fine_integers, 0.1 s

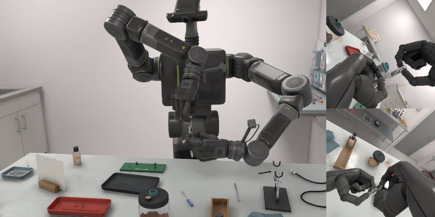R 445 -36 223, 3 -1 -100, 91 -41 3, 1, tips 18 34 106, 19 57 108, 7 45 63, -11 43 56, -22 42 51. L 437 -40 176, -65 -73 21, -75 67 2, 0, tips 18 -36 106, 19 -55 108, 7 -45 62, -11 -43 55, -23 -42 51. Base. Camera 1378 -72 502, -97 -5 -24, -4 100 -4
44456,-3644,22276,26180,16853,254,145,1808,3436,10601,1901,5661,10807,665,4501,6287,-1058,4315,5599,-2188,4160,5103,43667,-3956,17634,5843,-12599,6908,0,1782,-3573,10584,1880,-5526,10772,661,-4536,6240,-1065,-4332,5526,-2251,-4244,5091,0,0,0

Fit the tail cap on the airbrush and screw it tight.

44522,-3548,22257,25206,18279,241,298,1804,3286,10601,1898,5810,10807,666,4509,6289,-1078,4329,5558,-2141,4157,5128,43659,-3917,17659,5849,-12610,6909,0,1967,-5468,9483,2385,-3426,8977,661,-4539,6186,-1083,-4346,5490,-2160,-4213,5020,2,0,0
